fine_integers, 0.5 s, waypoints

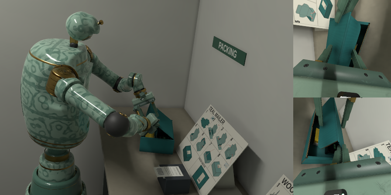R 488 2 148, 51 79 -35, 58 -1 81, 4. L 462 91 152, 48 -19 -86, -87 3 -49, 60. Base. Camera 359 -1589 869, 4 94 -34, 100 -1 10
48843,176,14829,13249,21857,17769,392,46165,9069,15246,-19200,20739,-7008,6037,0,0,0

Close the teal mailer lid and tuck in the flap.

47172,207,11984,10294,20596,18329,97,45060,9137,12019,-19370,20876,-6842,6576,-3,-1,-1
